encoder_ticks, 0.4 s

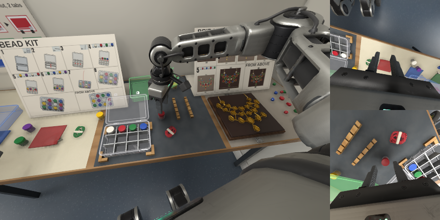R joints 95 41 -102 107 -89 81 -159, 422 -152 76, 0 0 -100, -71 71 0, 46. L joints 125 70 -115 123 -76 90 -140, 350 283 172, 0 -1 -100, 20 98 0, 31. Torso joints 308. Base. Head -23 49. Camera 112 -31 428, 61 -26 -75, -39 -92 0
3134,2517,889,3271,1040,2968,235,46,3474,2842,735,3450,1186,3074,450,31,308,0,0,2048,1784,2602

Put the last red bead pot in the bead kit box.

3115,2503,882,3255,1023,2952,236,46,3474,2842,735,3450,1186,3074,450,31,308,0,0,2048,1784,2602
